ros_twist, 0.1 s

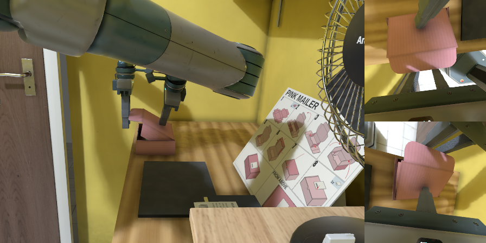R 707 86 96, 20 45 -87, 64 61 47, 0. L 616 185 86, 0 0 -100, -70 -71 0, 41. Base. Camera -41 -614 416, 74 60 -30, 64 -77 5

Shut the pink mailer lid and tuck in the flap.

right_twist: {linear: {x: 0.000, y: 0.000, z: 0.000}, angular: {x: 0.00, y: 0.00, z: 0.00}}
right_gripper: {position: 0.000}
left_twist: {linear: {x: 0.000, y: 0.001, z: 0.079}, angular: {x: 0.00, y: 0.00, z: 0.00}}
left_gripper: {position: 0.041}
cmd_vel: {linear: {x: 0.000, y: 0.000}, angular: {z: 0.00}}
